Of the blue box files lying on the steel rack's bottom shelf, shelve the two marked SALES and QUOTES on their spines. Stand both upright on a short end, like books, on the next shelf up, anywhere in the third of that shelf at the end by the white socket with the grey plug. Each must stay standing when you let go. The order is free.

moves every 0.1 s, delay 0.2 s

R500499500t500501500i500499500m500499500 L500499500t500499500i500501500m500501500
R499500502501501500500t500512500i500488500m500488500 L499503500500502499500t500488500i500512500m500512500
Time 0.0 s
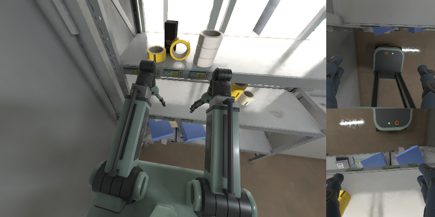C552 R557624348500600500401500516126t500425646i512574647m488574647e553574326 L479623363500600500599500484126t500575645i512426647m488426647e474572341

R497502504502503500500 L498508500501504498500
R494504506503505500500t500511499i500489499m500489499 L496512500501508496500t500489500i500511500m500511500
R491505508504508500500t500507499i500492499m500492499 L495514501501512494500t500492499i500509499m500509499
R490505509504509500500t500506500i500496500m500496500 L493513501500516493500t500494500i500504500m500504500
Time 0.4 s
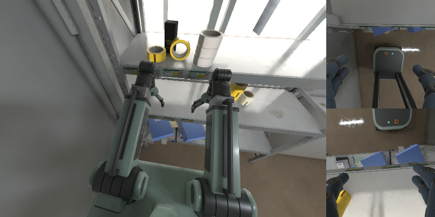C552 R556625349500600501402500518110t500436646i512563647m488563647e553574326 L479625363501600501598499481111t500565646i512437647m488437647e474573340

R489504509503510500500t500500501i500499500m500499500 L492509501500518492500i500504500m500504500
R489503507502510500500t500505502i500492501m500492501 L491504501501519492500t500497502i500507501m500507501
R488501506501511501500t500501500i500498500m500498500 L490501501501519492500t500500499i500502500m500502500
R488500504501511501500i500498500m500498500 L491500501502519492500t500497500i500504500m500504500
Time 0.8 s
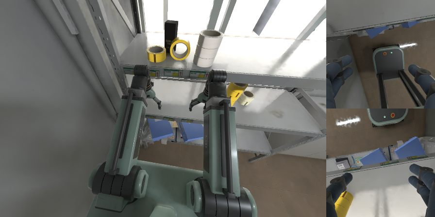C552 R552627352501600505404499529100t500440646i512558647m488558647e550575326 L477629363510599500592490463098t500558646i512443647m488443647e468577340

R487499503500511501500t500514500i500490501m500490501 L492499501503519492500t500485500i500511500m500511500
R488499503500510501500t500500499i500502500m500502500 L493499501504519492500t500500499i500498500m500498500
R488499503500510501500 L494498501504519491500
R488498502500511501500i500506499m500506499 L496498501504518490500t500508499
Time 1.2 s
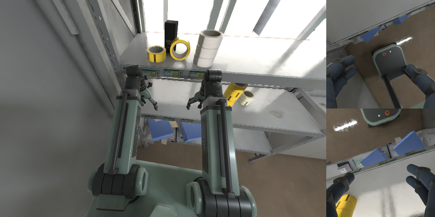C552 R548627354501600506409498541086t500448647i512551647m488551647e547576327 L474629363520598499580483442082t500550646i512451647m488451647e461578341

R488498502499511501500 L497498501504518490500
R488498501499511501500 L500501501504518490500
R487499501500510501500 L503505500504518490500
R488500500500510501500 L508512497502518491500
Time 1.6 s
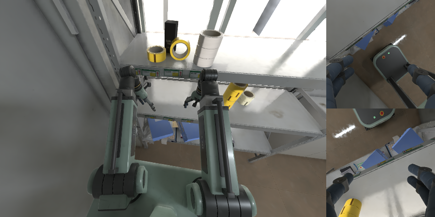C552 R544627355500600506415497553095t500443645i512556647m488556647e544575328 L473629364531595498562478425095t500557645i512445647m488445647e455579342

R488500499501510501500 L512519493500517493500
R489500497501510502500 L513522488497515495500
R489501496502510502500 L513521484495512496500
R491501495502508501500 L511517484495510498500
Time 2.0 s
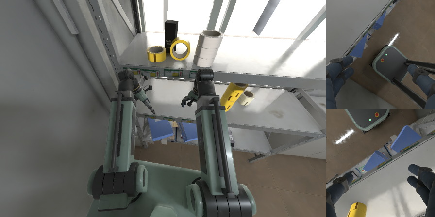C552 R539627355500600506422496563096t500443645i512556647m488556647e540575328 L476634362540592492542474413095t500557645i512444647m488444647e453584343

R493502495501506501500 L509512486496507499500
R496501496501504500500 L506508490497504499500
hold
L501501498499501500500
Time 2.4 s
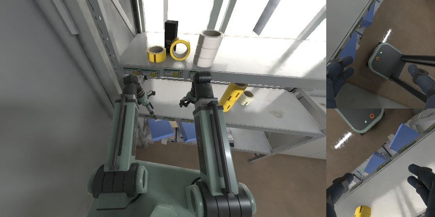C552 R536627353499600508429494570096t500443645i512556647m488556647e538576325 L479640357540590482531468410095t500557645i512444647m488444647e455590343

hold
hold
hold
hold
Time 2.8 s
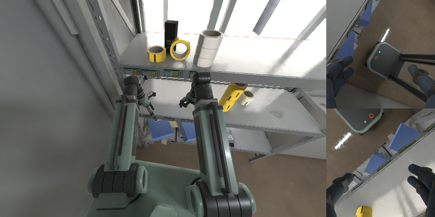C552 R536628353500600508430494571096t500443645i512556647m488556647e538576325 L480640356540589481530467410095t500557645i512444647m488444647e456591343

R500500500 L500500500
R500503500e501503501 L500502500e500504499
R500506500e501507501 L500506500e499507499
R500510500e501511501 L500510500e499511499
R500514501e501515501 L500514500e500515500
R500518501e501519501 L500518500e500519500
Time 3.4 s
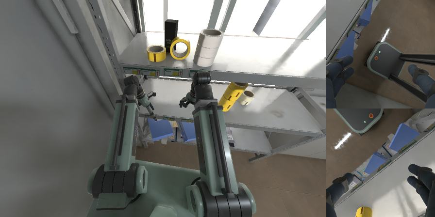C552 R536628353499600508430494571096t500443645i512556647m488556647e538577325 L480641356540589481530467410095t500557645i512444647m488444647e456591343

R500522500e501523500 L500522500e500523500
R500525500e501526500 L500525500e500526500
R500528500e501529500 L500528500e500529500
R500532500e501531500 L500532500e500532499
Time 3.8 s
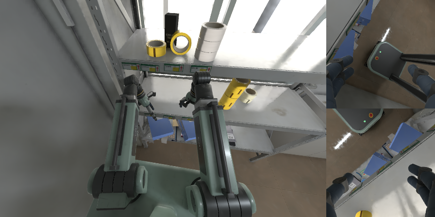C551 R540633352499600508429494570096t500443645i512556647m488556647e542580324 L484646354541589481531467411095t500557645i512444647m488444647e460595341

R500532500e501531499 L500532500e500531499
R500530500e501530499 L500530500e500530499
R500527500e501527500 L500527500e500528500
R501525500e501526500 L500526500e500526500
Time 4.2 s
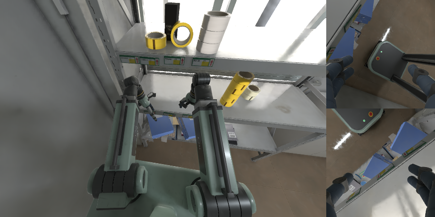C551 R543632352499600508429494570096t500443645i512556647m488556647e544580324 L486645355540589481530467411095t500557645i512444647m488444647e462594342

R501524500e501524500 L500524500e501525499
R500524500e501525500 L500524500e500525500
R500525500e500526500 L501525500e500525500
R500525500e500525500 L501524500e500525500
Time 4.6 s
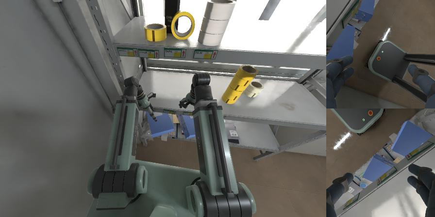C552 R539635350499600508429494570096t500443645i512556647m488556647e541582322 L482648353540589481530467411095t500557645i512444647m488444647e458597340

R500522500e501523500 L500522500e500523500
R500523500e501524500 L500523501e500524500
R500525500e501526500 L500525500e500526500
R500527500e501528500 L500527500e500528500
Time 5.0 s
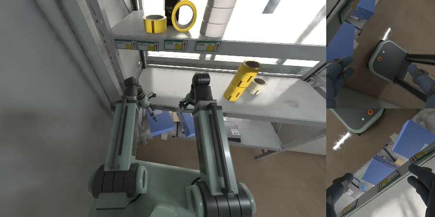C552 R541635349499600508429494570096t500443645i512556647m488556647e542583321 L484648352540589481530467411095t500557645i512444647m488444647e460597339

R500526500e501527500 L500526500e500527499
R500527500e501527500 L500527500e499528499
R500527500e501528500 L500527500e500528500
R500527500e501527500 L500527500e500528500
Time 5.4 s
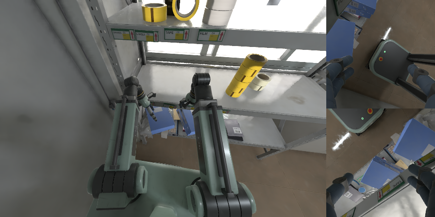C552 R542635351499600508429494571096t500443645i512556647m488556647e544582322 L486648353540589481530467410095t500557645i512444647m488444647e462597341

R500525500e501526500 L500525500e500526500
R500525500e501526500 L500525500e500526500
R500527500e501527500 L500526500e500527500
R500526500e501526500 L501526500e500526500
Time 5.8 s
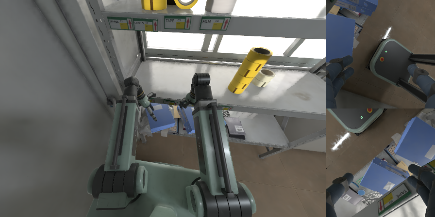C552 R543634349499600508429494570096t500443645i512556647m488556647e545582321 L487647351541589481531467411095t500557645i512444647m488444647e463596339

R500523500e501523500 L501523500e500523500
R500518500e501519500 L500518500e500519500
R500520500e501521500 L500520500e500521500
R501522500e501523500 L500523500e500524500
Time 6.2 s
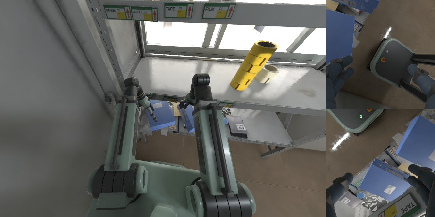C552 R542633353499600508430494571096t500443645i512556647m488556647e543581325 L486646356540589481530467410095t500557645i512444647m488444647e461595344

R501525500e501525500 L500525500e500526500
R500523500e501524500 L500523500e500524500
R500525500e500525500 L500524500e500525500
R500523500e500524500 L500523500e500524500
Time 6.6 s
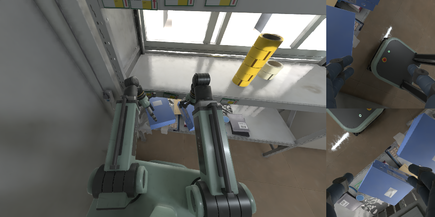C552 R541635352499600508429494571096t500443645i512556647m488556647e543582324 L485647355540589481530467410095t500557645i512444647m488444647e460597342

R500524500e501524500 L500524500e500525499
R500523500e501524500 L500524500e500525500
R500525500e501525500 L500524500e500525500
R500522500e501523500 L500522500e500523500
